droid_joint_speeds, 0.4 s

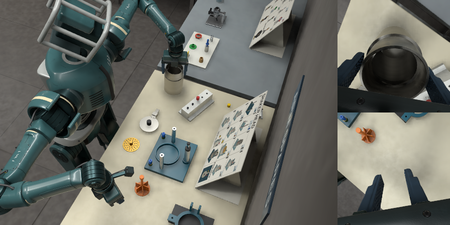R joints 133 87 -112 118 -72 93 -22, 361 -357 1168, 15 22 -96, 82 -57 0, 36. L joints 91 102 -106 132 -100 80 -40, 267 402 984, -1 0 -100, 95 33 -1, 95. Torso joints 483. Base. Camera 680 -784 2294, -21 57 -79, 92 38 3

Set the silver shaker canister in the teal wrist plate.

[0.00, 0.00, 0.00, 0.00, 0.00, 0.00, 0.00, 0.67, 0.01, 0.01, 0.02, 0.01, 0.01, 0.02, 0.00, 0.29, 0.000, 0.000, 0.000, 0.000]
